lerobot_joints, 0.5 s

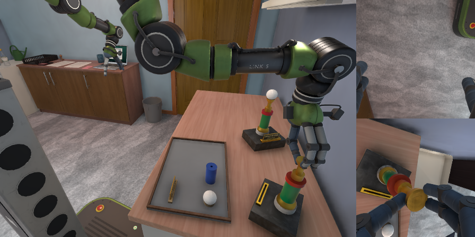R joints 72 22 70 10 -94 84, 197 -735 218, -46 -20 -86, -78 -37 51, 21, tips 0 -19 145, 12 19 146, -12 19 146. L joints 7 51 19 -4 -110 -7, 632 290 222, 0 0 -100, -100 0 0, 126, tips 0 75 145, 12 -74 147, -12 -74 147. Torso joints 803. Base. Camera -232 -612 535, 77 39 -50, 44 -90 -2
{"right_j1.pos": 71.9, "right_j2.pos": 22.0, "right_j3.pos": 70.4, "right_j4.pos": 9.7, "right_j5.pos": -93.8, "right_j6.pos": 83.9, "right_grip.pos": 17, "right_thumb_x.pos": 0.0, "right_thumb_y.pos": -19.2, "right_thumb_z.pos": 145.1, "right_index_x.pos": 11.5, "right_index_y.pos": 18.7, "right_index_z.pos": 145.8, "right_middle_x.pos": -11.5, "right_middle_y.pos": 19.2, "right_middle_z.pos": 146.2, "left_j1.pos": 6.5, "left_j2.pos": 50.9, "left_j3.pos": 19.4, "left_j4.pos": -4.4, "left_j5.pos": -110.1, "left_j6.pos": -6.5, "left_grip.pos": 100, "left_thumb_x.pos": 0.0, "left_thumb_y.pos": 75.2, "left_thumb_z.pos": 145.4, "left_index_x.pos": 11.5, "left_index_y.pos": -74.1, "left_index_z.pos": 146.5, "left_middle_x.pos": -11.5, "left_middle_y.pos": -74.1, "left_middle_z.pos": 146.5, "t1.pos": 803.1, "forward.pos": 0.0, "left.pos": 0.0, "turn_left.pos": 0.0}

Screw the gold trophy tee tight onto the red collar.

{"right_j1.pos": 74.9, "right_j2.pos": 31.9, "right_j3.pos": 54.9, "right_j4.pos": 5.1, "right_j5.pos": -78.0, "right_j6.pos": 149.0, "right_grip.pos": 5, "right_thumb_x.pos": 0.0, "right_thumb_y.pos": -3.6, "right_thumb_z.pos": 139.1, "right_index_x.pos": 11.5, "right_index_y.pos": 9.7, "right_index_z.pos": 142.7, "right_middle_x.pos": -11.5, "right_middle_y.pos": 8.7, "right_middle_z.pos": 142.6, "left_j1.pos": 6.6, "left_j2.pos": 50.6, "left_j3.pos": 19.9, "left_j4.pos": -4.5, "left_j5.pos": -110.3, "left_j6.pos": -6.6, "left_grip.pos": 100, "left_thumb_x.pos": 0.0, "left_thumb_y.pos": 75.2, "left_thumb_z.pos": 145.4, "left_index_x.pos": 11.5, "left_index_y.pos": -74.1, "left_index_z.pos": 146.5, "left_middle_x.pos": -11.5, "left_middle_y.pos": -74.1, "left_middle_z.pos": 146.5, "t1.pos": 803.2, "forward.pos": 0.0, "left.pos": 0.0, "turn_left.pos": 0.0}
